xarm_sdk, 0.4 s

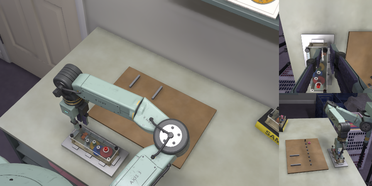R 514 322 92, 1 0 -100, 99 14 1, 20. Base. Camera 148 -277 1148, 46 40 -80, 66 -75 1
arm.set_servo_cartesian([514.2, 322.0, 91.6, 179.6, 0.1, 98.1])
arm.set_gripper_position(144)
base.move(0.0, 0.0, 0.0)

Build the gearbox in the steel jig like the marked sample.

arm.set_servo_cartesian([561.5, 264.0, 111.8, 179.5, 0.1, 96.4])
base.move(-0.2, 0.0, 0.0)
